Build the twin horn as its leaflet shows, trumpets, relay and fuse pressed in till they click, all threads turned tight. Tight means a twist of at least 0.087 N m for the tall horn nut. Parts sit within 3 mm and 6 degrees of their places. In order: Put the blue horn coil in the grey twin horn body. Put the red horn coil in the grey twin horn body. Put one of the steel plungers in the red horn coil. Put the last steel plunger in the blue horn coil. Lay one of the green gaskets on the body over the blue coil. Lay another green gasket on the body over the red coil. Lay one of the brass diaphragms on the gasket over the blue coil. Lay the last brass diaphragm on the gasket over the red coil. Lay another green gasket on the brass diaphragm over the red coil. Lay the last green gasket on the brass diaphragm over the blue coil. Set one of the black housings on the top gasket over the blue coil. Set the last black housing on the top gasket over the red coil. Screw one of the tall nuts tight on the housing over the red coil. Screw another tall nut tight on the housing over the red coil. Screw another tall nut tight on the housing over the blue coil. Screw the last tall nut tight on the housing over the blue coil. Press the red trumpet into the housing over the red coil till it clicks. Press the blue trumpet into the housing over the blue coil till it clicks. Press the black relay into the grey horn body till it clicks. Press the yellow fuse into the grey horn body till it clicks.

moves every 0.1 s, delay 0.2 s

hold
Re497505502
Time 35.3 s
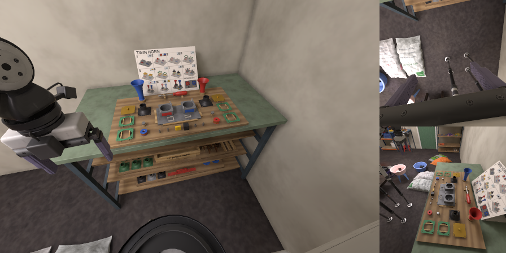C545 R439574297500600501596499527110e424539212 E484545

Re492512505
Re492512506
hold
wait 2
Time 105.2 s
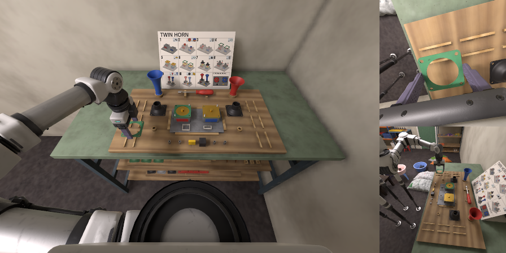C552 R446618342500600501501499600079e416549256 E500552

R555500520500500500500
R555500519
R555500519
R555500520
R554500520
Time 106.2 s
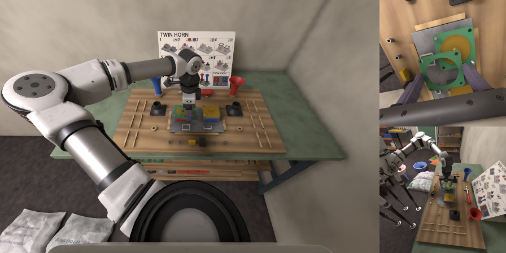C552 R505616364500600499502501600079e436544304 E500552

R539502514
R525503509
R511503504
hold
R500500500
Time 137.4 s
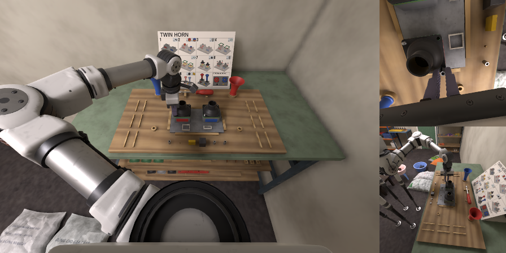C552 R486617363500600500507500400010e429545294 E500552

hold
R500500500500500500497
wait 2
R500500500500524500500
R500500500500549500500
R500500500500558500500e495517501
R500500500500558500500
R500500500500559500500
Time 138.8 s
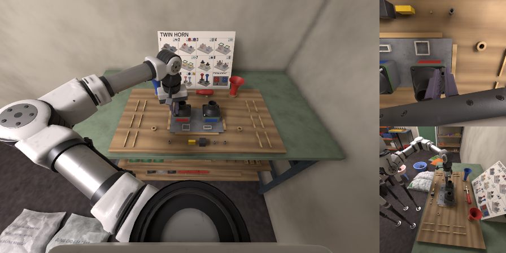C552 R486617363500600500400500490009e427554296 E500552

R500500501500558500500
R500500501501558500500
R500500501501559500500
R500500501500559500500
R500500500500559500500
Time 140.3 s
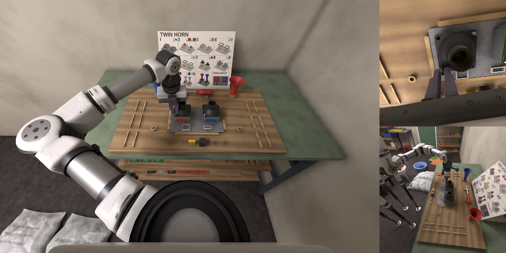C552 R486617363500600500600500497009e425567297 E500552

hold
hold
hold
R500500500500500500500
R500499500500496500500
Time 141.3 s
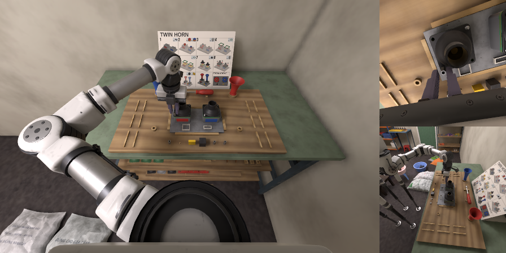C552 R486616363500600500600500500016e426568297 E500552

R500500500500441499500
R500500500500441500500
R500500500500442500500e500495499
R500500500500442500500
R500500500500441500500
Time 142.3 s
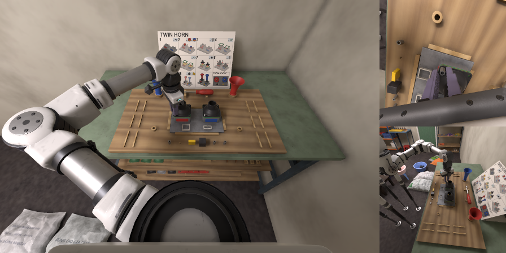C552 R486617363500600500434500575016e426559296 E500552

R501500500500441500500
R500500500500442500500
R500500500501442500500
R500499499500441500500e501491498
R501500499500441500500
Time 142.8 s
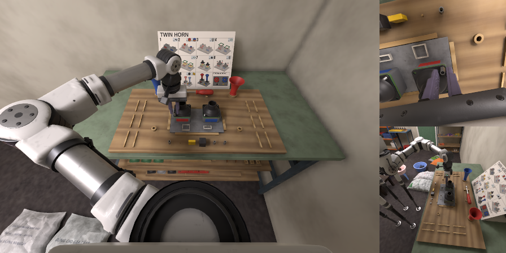C552 R486617363500600500401500487016e427555296 E500552

R500500500500441500500
R500500500500441500500
R500501500500441500500
R500502500500445500491
R500501500500466500500
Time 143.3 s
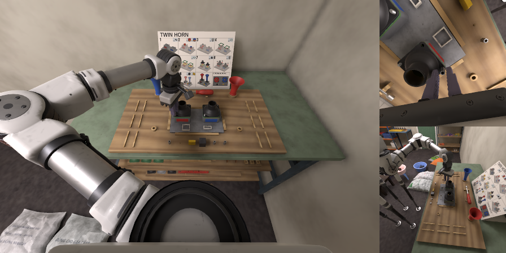C552 R486617363500600500477500403016e429547295 E500552

R500501500500488500500e500501500
R500501500500498500500
R500501500
hold
R500501500500500500497
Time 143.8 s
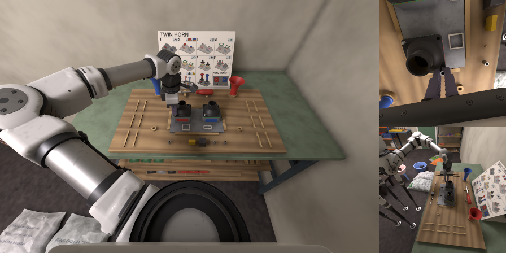C552 R486617363500600500508500400009e429545294 E500552

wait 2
R500501500500525500500
R500501500500549500500
R500501500500558500500
R500501500500559500500
R500501500500560500500
R500501500500560500500
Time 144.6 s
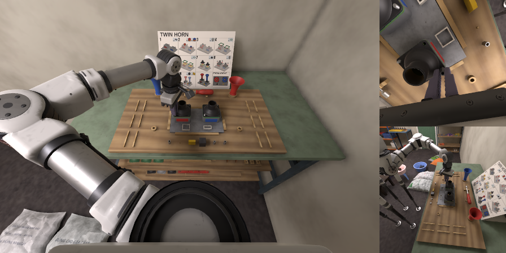C552 R486617363500600500454500411009e428548295 E500552

R500501500500560500500
R500501500500560500500
R500501500500559500500
R500501500500559500500
R500501500500559500500
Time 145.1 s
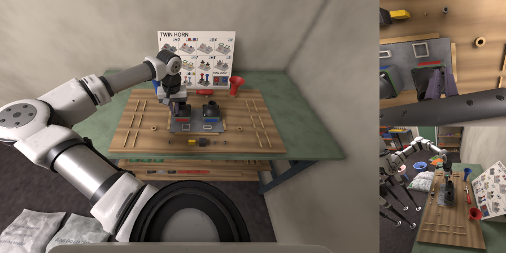C552 R486617363500600500400500501009e427555295 E500552

R500501500500559500500
R500501500500559500500
R500501500500560500500
R500501500500560500500
R500501500500559500500
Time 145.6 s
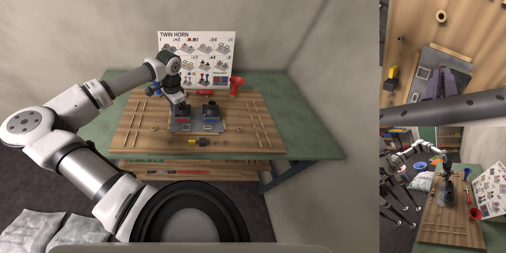C552 R486617363500600500454500589009e426560296 E500552

R499500500500559500500
R499500500500559500500
R499500500500559501500
R499500500500559501500
R499500500500559500500
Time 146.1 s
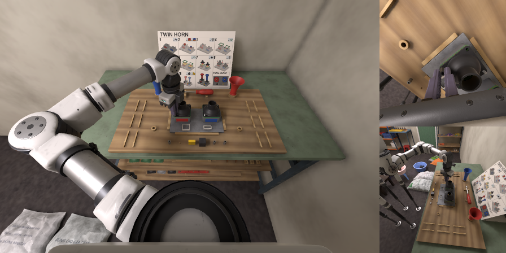C552 R486617363500600500567500575009e426564296 E500552

R499500500500558500500
R499500500500558500500
R499500500500555501507
R499500500500535501500
R499500500500513500500
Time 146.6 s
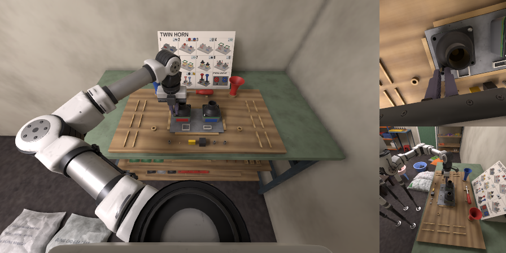C552 R486617363500600500599500486009e425567297 E500552

hold
R500500501500496500500
R501499501500475500500e500499500
R501498500500453500500
R500498499500443500500
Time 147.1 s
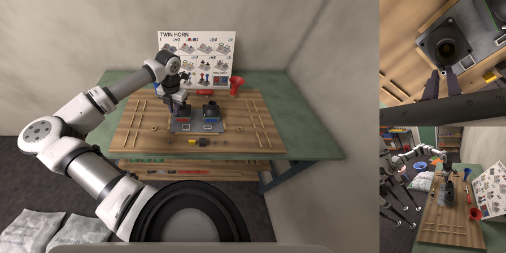C552 R486617363500600500593500462016e426567297 E500552

R500499499500442500500e500497500
R500500500500442500500
R500500500500441500500
R500500500500441500500
R500500500500441500500
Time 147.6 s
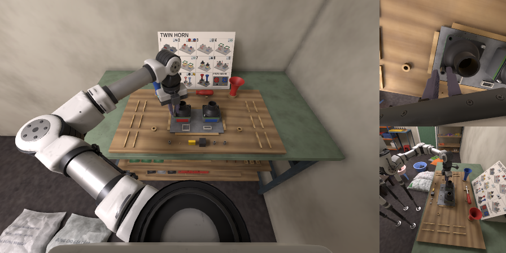C552 R486617363500600500585500552016e426566297 E500552

R500500500500441499500
R500500500500441499500
R500500500500441500500
R500500500500441500500
R500500500500441500500
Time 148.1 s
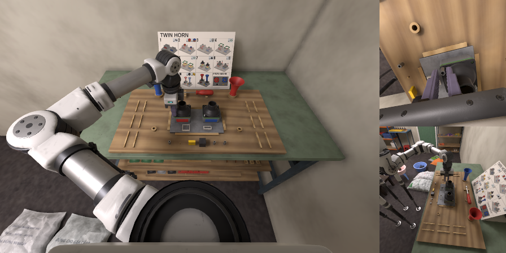C552 R486617363500600500482500598016e426561296 E500552

R500500500500442500500e501494499
R501500500500442500500
R501500500500441500500
R500499500500441500500
R500500500500441500500
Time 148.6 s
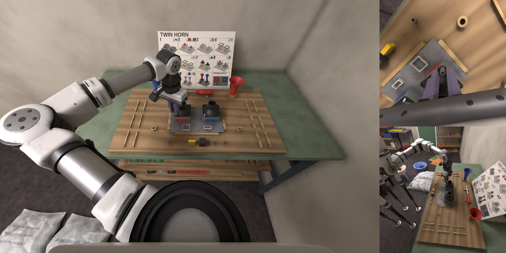C552 R486617363500600500408500540016e426557296 E500552

R500500500500441500500
R500500500500441500500e502491499
R500500500500441500500
R500500500500442500500
R500501500500442500500
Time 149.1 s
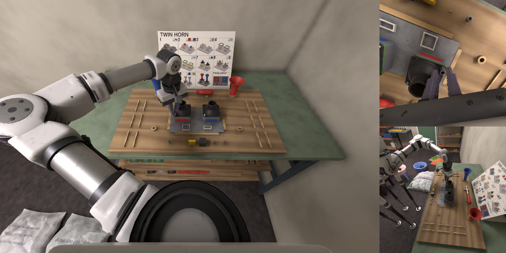C552 R486617363500600500423500437016e428550295 E500552

R501502500500445500484
R500502500500465500500
R500501500500487500500
hold
hold
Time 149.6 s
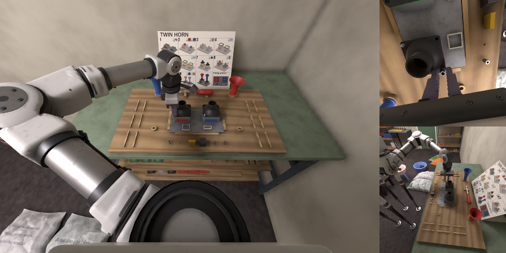C552 R486617363500600500507500400010e430544294 E500552

hold
hold
R500501500500523500500
R500500500500545500500
R500500500500554500500
R500500500500554500500
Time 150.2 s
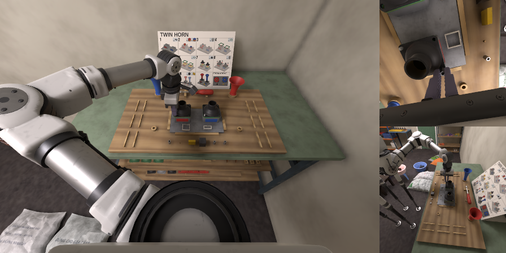C552 R486617363500600500476500403009e429546295 E500552

R500500500500554500500e495517501
R500500501500555500500
R500500501500555500500
R500500501500554500500
R500500501500554500500
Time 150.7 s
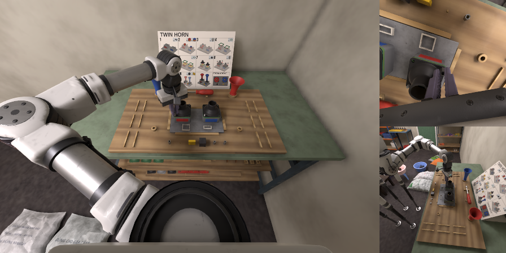C552 R486618363500600500408500460009e427552295 E500552

R500500501500555499500
R500500501500555499500
R500500501500554500500
R500500501501554500500
R500500501501555500500
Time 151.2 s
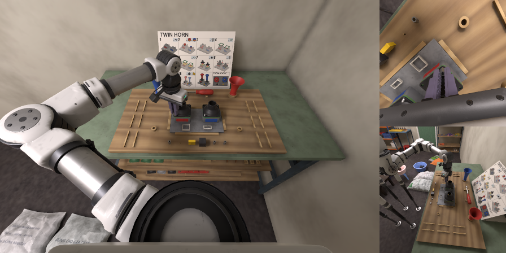C552 R486618363500600500417500556009e426558296 E500552

R500500501500555500500
R500500501500554500500
R500500500500554500500
R500500500500555500500
R500500500500555500500
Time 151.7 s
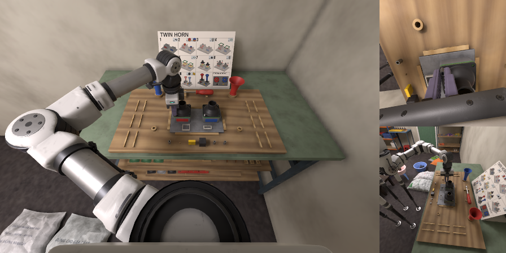C552 R486618363500600500504500600009e426562296 E500552

R500500500500554500500
R500500500500554500500
R500500500500553500500
R500500500500542500500
R499500500500529500500
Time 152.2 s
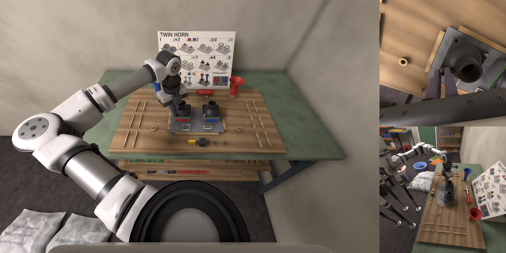C552 R486618363500600500591500542009e426566297 E500552

R499500500500520500500
R499500500500514500500
R499500500500508500500
hold
hold
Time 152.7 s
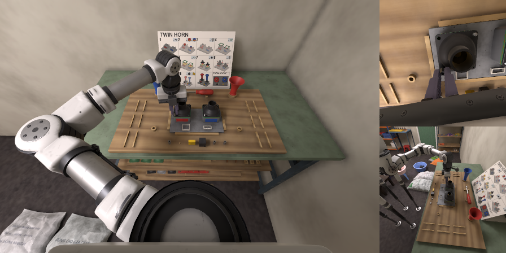C552 R486618363500600500600500508009e425567297 E500552

R499500500500500501510
R499500500500500501507
hold
hold
hold
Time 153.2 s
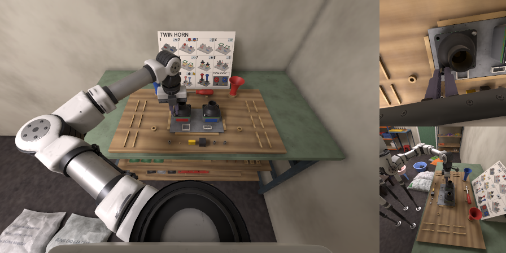C552 R486618363500600500600500507017e426566297 E500552

hold
R501499500
R500493500
R500486498500497500500
R499484492500485500500
R498488486500472500506
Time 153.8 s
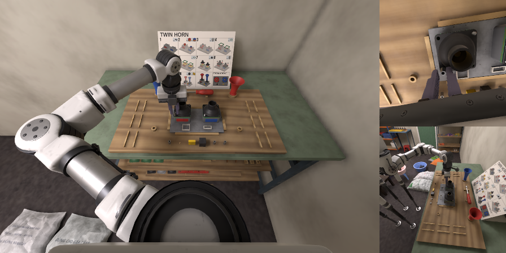C552 R486616363500600500600500508016e426565297 E500552

R496498481500463500500
R496508478500458500500e491502483
R496513477500455499500e491502481
R496513477500455499500e491501480
R496513477500455500500
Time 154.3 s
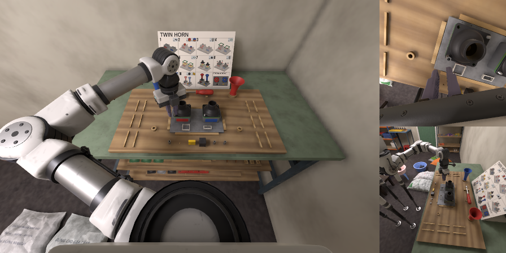C552 R485614354500600500578500563022e422563288 E500552

R496513477500455500500
R496513478500455500500
R496513478499455500500
R496513478500457499500
R496513480500461499500
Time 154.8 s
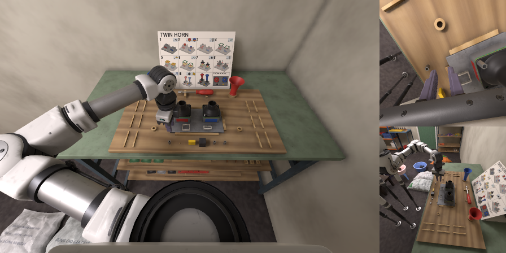C552 R483620343500600501514500599022e418562280 E500552

R498512485500470500500
R499510491500480500500e498505493
R500506496500491500500
R499502498
R499500500500500500500
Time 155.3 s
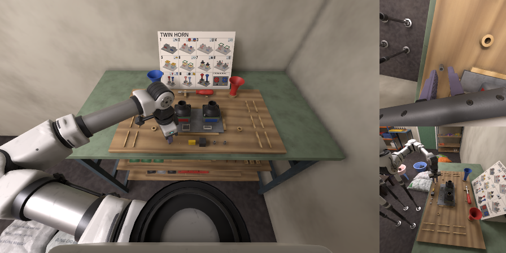C552 R481627334500600500453500588022e416563272 E500552

hold
R500501500
R500504500
R500508500
R500509500
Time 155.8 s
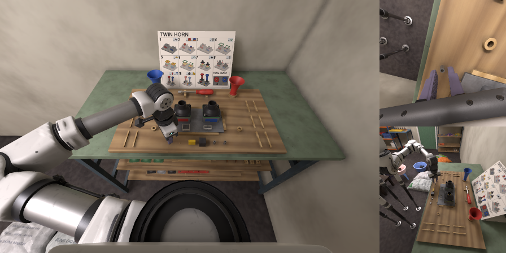C552 R481627334500600500451500587022e416563271 E500552

R501508500500500500485
R501506500
hold
R500501500
hold
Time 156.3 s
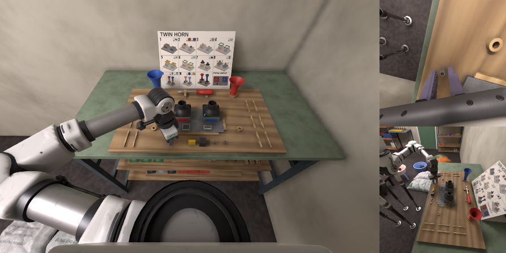C552 R481631334500600500451500587021e416565272 E500552

hold
R500500500500500500497
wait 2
R500491500
R501482501500497500500
R504473508500485500500
R508469517499472500500
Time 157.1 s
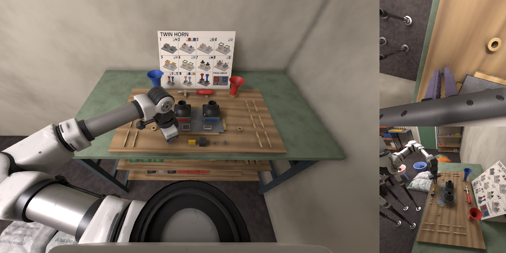C552 R481628334500600500450500587009e416563272 E500552

R512473524500462500500
R513479528500456500500
R513482528500453500500
R514483528500452500500e515484527
R515483529500452500500e516483526
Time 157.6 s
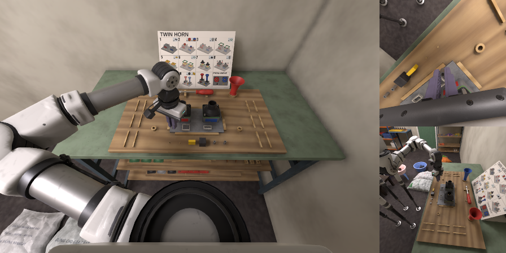C552 R486615345500600500409500542009e420554281 E500552

R514483529501453500500e518481524
R514483528501453500500
R514483528500453500500e518490523
R513483529500453500500e517498524
R514484529500452500500e518496523
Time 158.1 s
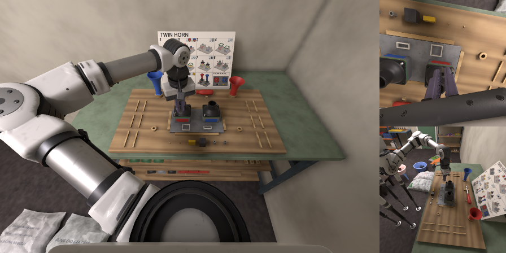C552 R494607360500600500410500457009e430545295 E500552

R513486529501452500500e518500524
R513491528501454500500e518502523
R511509524500460500500e516504520
R509526519500468500500
R506529511500481500500
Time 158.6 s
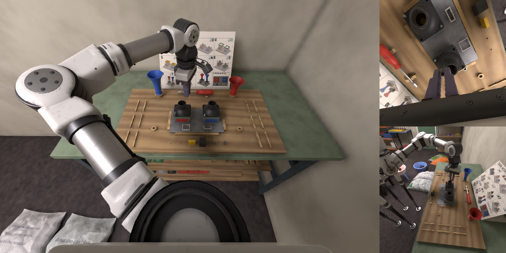C552 R501600375500600500475500403009e439544308 E500552

R502523504500492500500
R500512501
R500504500
R500500500501501500500
R500500500
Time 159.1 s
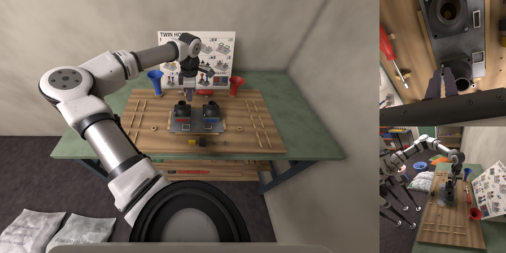C552 R503611379500600499499499400009e443547313 E500552

R500501500
R500508500
R499515500
R500515500
R500511500
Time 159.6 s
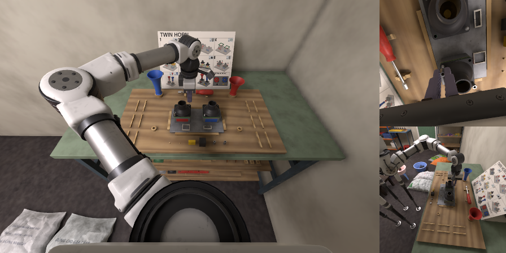C552 R503614379500600500498500400009e442548313 E500552

R500505500
hold
R500501500
hold
R500501500500504500500
R500501500500524500500
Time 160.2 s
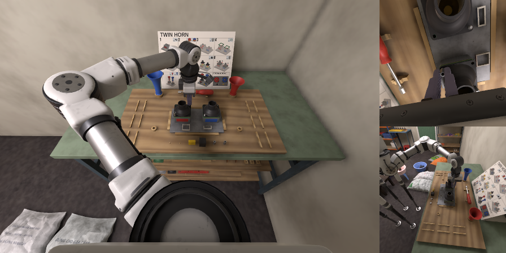C552 R503617379500600500498500400009e442550313 E500552

R500501500500545500500
R500501500500556500500
R500501501500559500500
R500501501500559500500
R500501501501559500500
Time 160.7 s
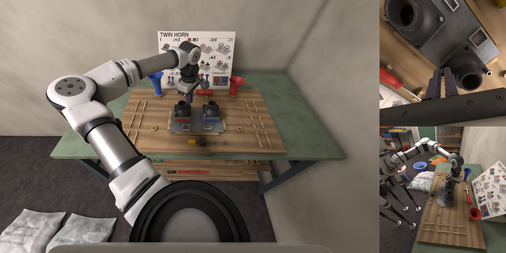C552 R503618379500600500437500422009e441553313 E500552

R500501501501559499500
R500501501500559500500
R500501501500559500500
R500501501500559500500
R500501501501559500500
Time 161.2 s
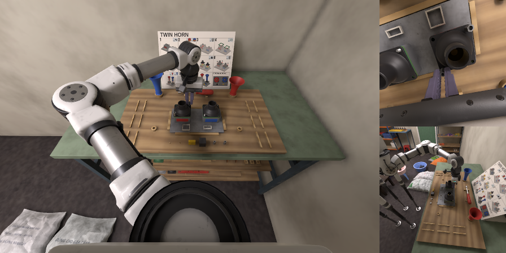C552 R503618379499600500402500519009e441557314 E500552

R500500501501559499500
R500500501500558499500
R500500501500558500500
R500500501501558500500
R500500501501559500500
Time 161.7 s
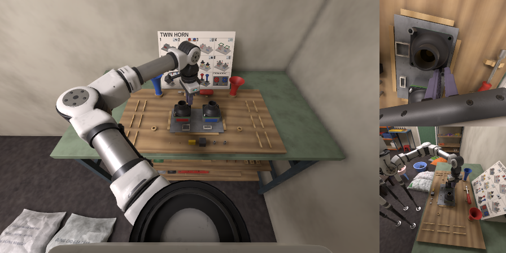C552 R503618379500600500470500596009e440561314 E500552

R500500501500559500500
R500500500500558500500
R500500500501558500500
R500500500501558500500
R500500500500558500500
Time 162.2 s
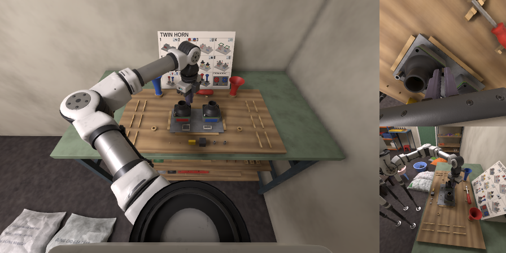C552 R503618379500600500578500563009e440564315 E500552

R500500500500558500500
R500500500501558500500
R499500500501555500507
R499500500500535500500
hold
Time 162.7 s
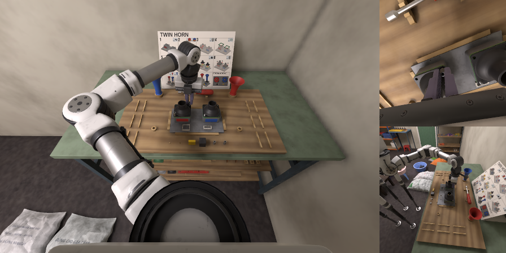C552 R503618379500600500596500472009e440566315 E500552

hold
R500500500500500501500
hold
R500500500500496500500e500503500
R500499500500476500500e500501500
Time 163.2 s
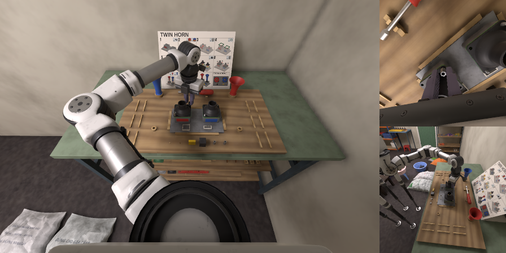C552 R503618379500600500588500452016e440566315 E500552

R500497500500454500500
R500497500500443500500
R500499500500441500500
R500500500500441500500
R500500500500441499500e500499500
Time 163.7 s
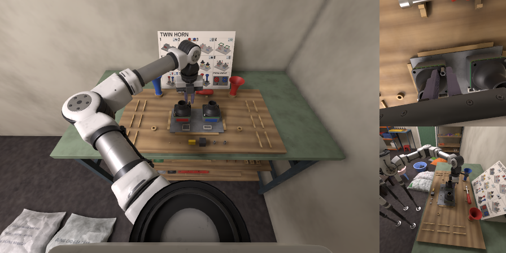C552 R503617379500600500598500518016e440565315 E500552

R500500500500441499500
R500500500500441500500
R500500500499441500500
R500499500500442500500
R500499500500442500500
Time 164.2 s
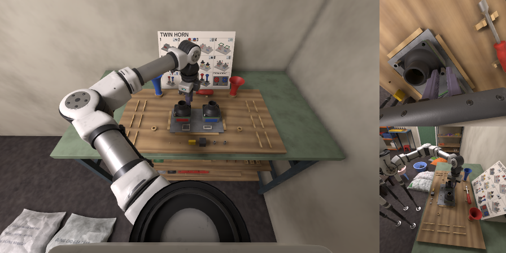C552 R503617379500600500529500596016e440563315 E500552

R500500500500441500500
R500500500500441500500e500496499
R500500500500441500500
R500499500500441500500
R500499500500441500500
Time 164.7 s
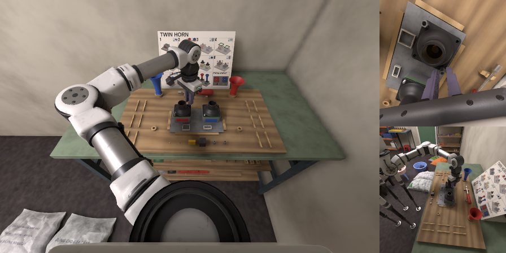C552 R503616379500600500429500570016e441559314 E500552

R501500500500441500500
R500500500500441500500
R500500500500442500500e500495499
R500499499500442500500
R501500500500441500500
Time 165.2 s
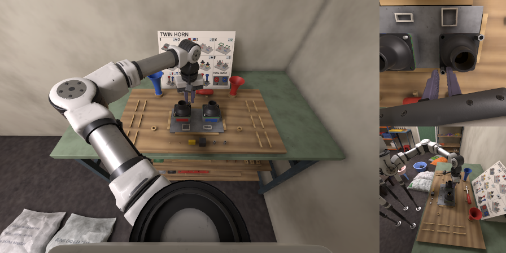C552 R502616380500600500405500469016e441555314 E500552

R500500500500441500500
R500500500500441500500
R500501500500445500491
R500502500500465500500
hold
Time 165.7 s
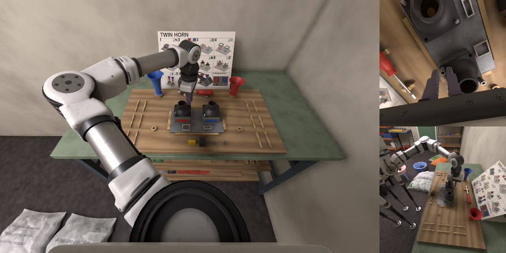C552 R503617379500600500483500402016e442550313 E500552

R500501500
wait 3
R500500500500500500497
hold
hold
R500500500500524500500
R500500500500548500500
